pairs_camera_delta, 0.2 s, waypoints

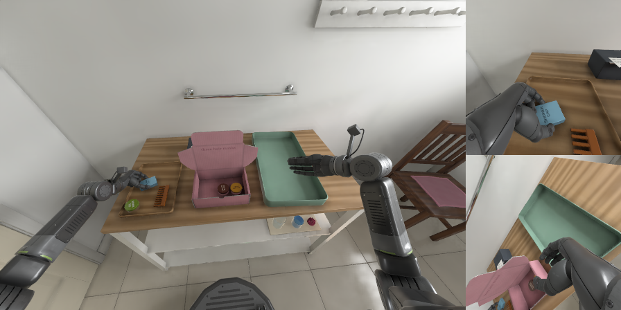R 220 22 577, -92 2 40, 40 4 92, 37, tips 15 21 124, 21 73 125, 4 73 125, -12 74 122, -28 76 109. L -413 130 746, 50 40 77, 50 60 -63, 28, tips 15 -17 124, 15 -75 125, 6 -44 69, -10 -40 61, -21 -39 55. Base. Head -5 42. Camera 633, 0 -73 -69

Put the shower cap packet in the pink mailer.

R: position x=+0 y=+0 z=+0 grip=+1 thumb thumb_x=+0 thumb_y=-1 thumb_z=+0 index index_x=+0 index_y=+0 index_z=+0 ring ring_x=+0 ring_y=+0 ring_z=+0 little little_x=+0 little_y=+0 little_z=+0 | L: position x=+0 y=-6 z=-5 grip=-15 thumb thumb_x=+1 thumb_y=-17 thumb_z=-3 index index_x=+1 index_y=+18 index_z=-3 middle middle_x=+0 middle_y=+0 middle_z=-3 ring ring_x=+0 ring_y=+0 ring_z=-3 little little_x=+0 little_y=+0 little_z=-2 | base forward=+0 left=+0 turn_left=+0.0 | head pan=-0.1 tilt=-0.1
